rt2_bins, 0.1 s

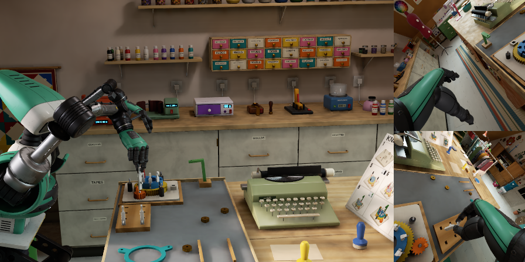R 448 -9 170, -1 -1 -100, 62 -79 0, 0, tips 15 36 124, 16 56 125, 7 45 63, -10 42 56, -22 41 51. L 418 431 200, 0 -1 -100, -100 0 0, 96, tips 15 12 123, 21 -106 124, 4 -106 125, -13 -107 122, -28 -104 102. Base. Camera 527 -1713 701, 7 97 -23, 100 -8 -2

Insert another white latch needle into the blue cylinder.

0 136 145 135 127 127 154 255 128 128 128 128 128 128 128 128 128 128 128 128 128 128 128 128 128 128 128 128 128 0 128 128 128 128 128 128 128 128 128 128 128 128 128 128 128 128 128 128
